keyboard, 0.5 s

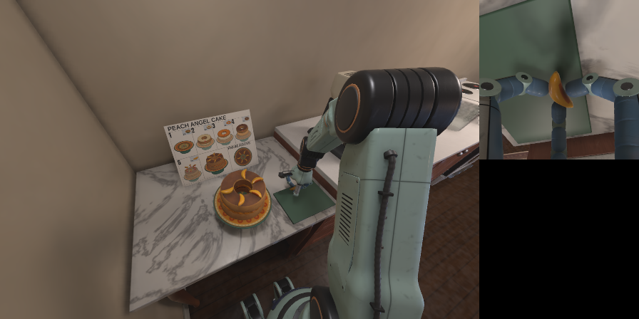R 259 616 440, 0 100 0, 36 0 93, 21, tips 0 -21 131, 15 8 131, -15 8 131. Base. Camera 650, 0 69 72, 100 0 0

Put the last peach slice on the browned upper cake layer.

> a78 r101 w8 e23 x2
